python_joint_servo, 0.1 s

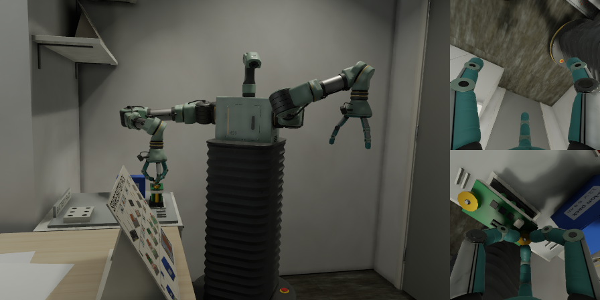R joints 77 72 -90 136 -134 102 -10, 327 -319 102, 0 0 -100, -73 -68 0, 19, tips 0 -18 132, 15 8 131, -14 10 132. L joints 98 1 66 107 19 143 101, 330 500 333, 0 0 -100, 0 -100 0, 142, tips 0 82 147, 71 -41 147, -71 -41 147. Torso joints 330. Base. Camera 1740 537 470, -93 -35 -13, -36 93 3
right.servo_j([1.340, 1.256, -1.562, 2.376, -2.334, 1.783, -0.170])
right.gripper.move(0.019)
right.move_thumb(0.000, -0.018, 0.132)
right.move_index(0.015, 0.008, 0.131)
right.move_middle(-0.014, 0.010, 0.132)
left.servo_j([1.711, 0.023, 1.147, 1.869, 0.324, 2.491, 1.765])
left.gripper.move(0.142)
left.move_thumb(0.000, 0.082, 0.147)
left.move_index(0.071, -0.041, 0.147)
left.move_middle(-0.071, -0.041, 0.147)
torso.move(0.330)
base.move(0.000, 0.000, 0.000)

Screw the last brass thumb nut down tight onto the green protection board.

right.servo_j([1.265, 1.252, -1.475, 2.377, -2.354, 1.823, 0.499])
right.gripper.move(0.004)
right.move_thumb(0.000, -0.010, 0.127)
right.move_index(0.006, 0.004, 0.126)
right.move_middle(-0.006, 0.002, 0.125)
left.servo_j([1.713, 0.023, 1.146, 1.867, 0.321, 2.491, 1.766])
